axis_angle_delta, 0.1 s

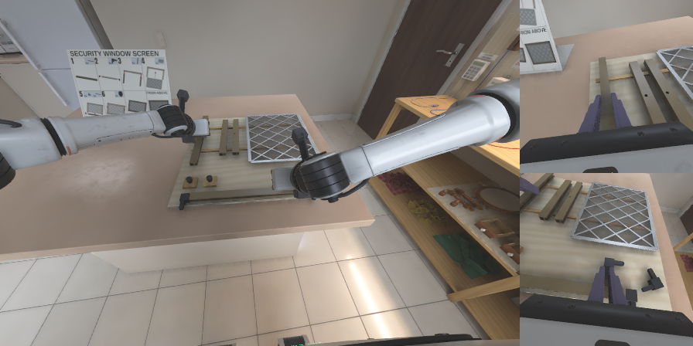R 504 -122 926, 67 1 -74, 1 -100 0, 9. L 765 178 935, 77 0 -64, 0 -100 0, 23. Base. Head -5 45. Camera 151 -7 1314, 70 -6 -71, -9 -100 0

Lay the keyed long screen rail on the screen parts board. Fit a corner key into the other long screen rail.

right position: 0.0 0.0 1.3; gripper: 0.0
left position: 0.0 0.0 0.9; rotation: -0.48 -0.76 -0.44 0.1; gripper: 0.0
base: 0.0 0.0 0.0
head: 0.2 0.0
